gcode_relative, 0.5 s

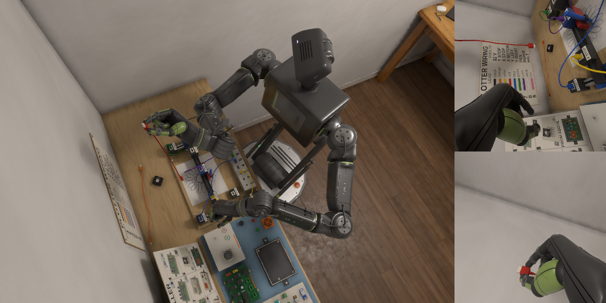R 608 -114 656, 88 -21 42, -23 -97 0, 5, tips 16 32 124, 16 59 126, 7 45 65, -10 42 57, -22 42 52. L 586 143 230, 65 17 -75, -25 97 0, 8, tips 15 -30 125, 15 -64 125, 6 -43 74, -10 -40 66, -21 -39 59. Base. Camera 716 304 1424, -27 -27 -92, -77 64 3

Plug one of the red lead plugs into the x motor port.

T1 G91 G1 X0.0 Y0.0 Z0.0 A0.0 B0.0 C0.0 S0.0
T2 G91 G1 X0.0 Y0.0 Z0.0 A0.0 B0.0 C0.0 S8.1
